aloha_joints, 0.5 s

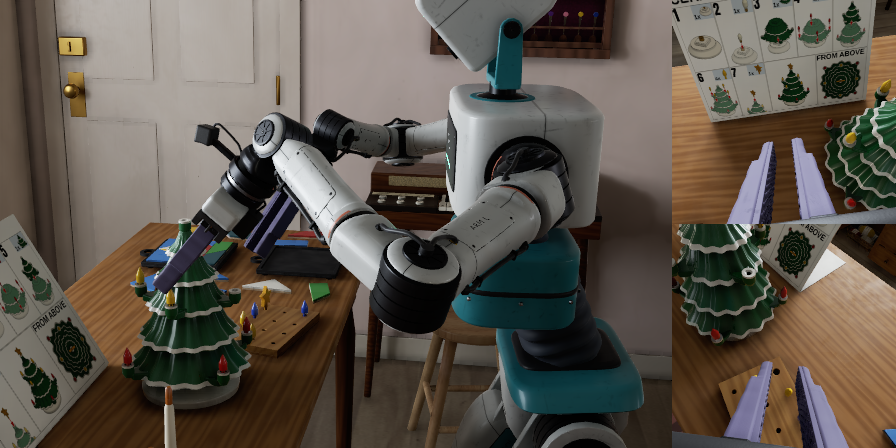R joints 57 55 -56 129 -120 72 30, 477 -130 174, 51 38 -77, 60 -80 0, 27. L joints 72 60 -55 120 -118 84 48, 543 261 254, 63 -7 -77, -9 -100 1, 19. Torso joints 314. Base. Camera 244 1419 689, 6 -96 -29, -100 -6 1
[1.252, 1.055, -0.958, 2.095, -2.058, 1.474, 0.836, 0.15, 0.999, 0.969, -0.974, 2.259, -2.091, 1.248, 0.528, 0.21, 0.314, 0.000, 0.000, 0.000]

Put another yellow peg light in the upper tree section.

[1.252, 1.054, -0.958, 2.094, -2.058, 1.476, 0.837, 0.15, 0.878, 0.888, -1.114, 2.160, -2.226, 1.067, 0.394, 0.21, 0.314, 0.000, 0.000, -0.001]
